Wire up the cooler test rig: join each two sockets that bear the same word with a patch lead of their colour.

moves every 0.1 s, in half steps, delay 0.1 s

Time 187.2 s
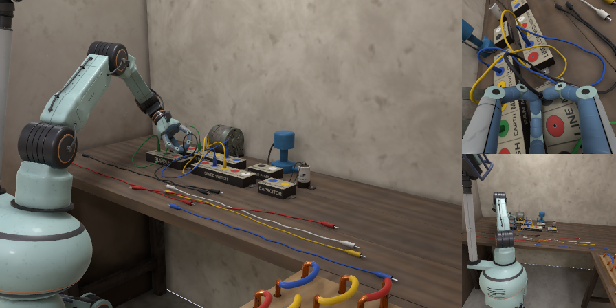C515 R458625716559565452424565494006t500490630i512509632m491499631e403537675

R503492496528504532500t500494502m494508502
R501490496533502537500t500495501m496507502
R501490496535504539500t500499500i501500500m499504501
R499490496535504539500m501501500
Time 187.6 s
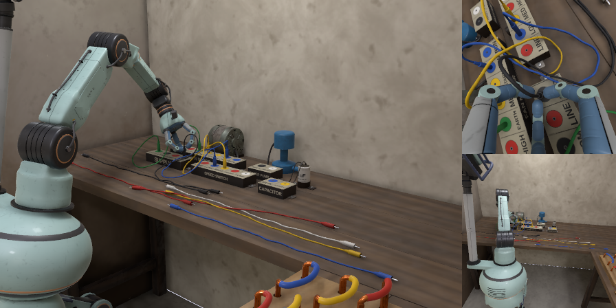C515 R457624716541584465412547507017t500483633i514508633m485507633e406528666

R501490496535504539500
R500492498535504539500
R500496500532504535500
R502498500526502528500
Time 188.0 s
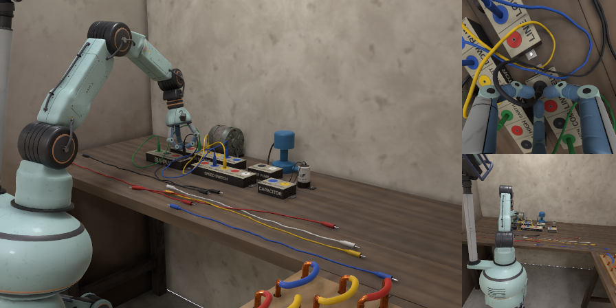C515 R457622716514598488403516518017t500483633i514508633m485508633e411521656

R502500500514502516500
R500500500505502507500
hold
hold
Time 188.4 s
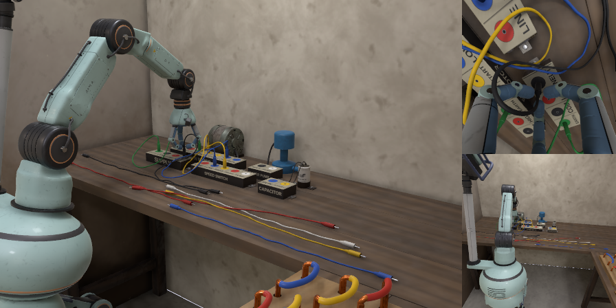C515 R456622716500600500402500521017t500483633i514508633m486508633e413519652

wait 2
R502502498t500505500i496497500m504498500
R504502499
Rt500505500i495498500m504498500
Rt500502499i496498498m504498498
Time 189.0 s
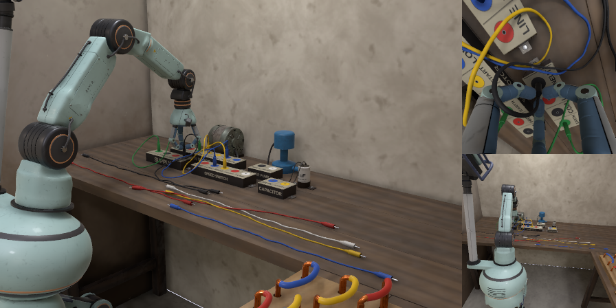C515 R457622716500600500402500521011t500487633i512506633m488507633e413519652

Rt500507495i490494492m510494492
Rt500502499i497498498m503498498
R500504500t500504498i495497497m505497497
R500510500t500506496i492495494m508495494
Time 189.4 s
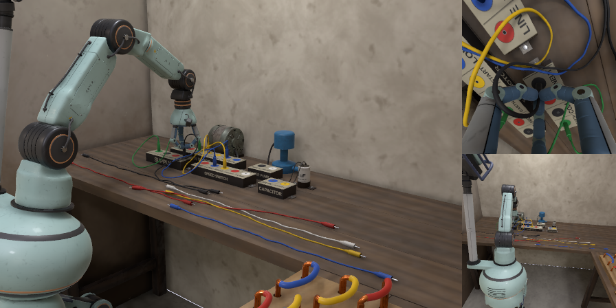C515 R457622716500600500402500521003t500490632i508505631m492505631e413519652

R500514500i491495494
R500520498
R500524498t500507496i491495494m509495494
R500522500
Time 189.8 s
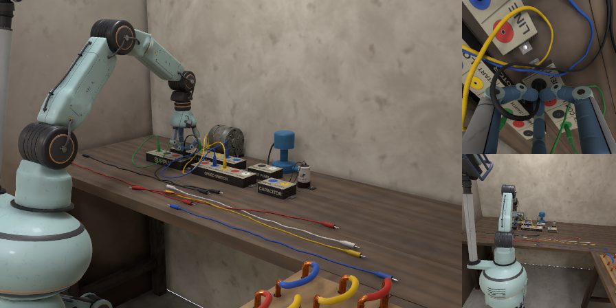C515 R457624716500600501402500521003t500490631i508505631m491505631e414520652

R500526500t500507496i489494492m510494493
R500530500t500508495i488493491m512493492
Rt500510494i486492490m513492490
R500528498t500512493i483490488m516490488
Rt500514492i481489485m519489485
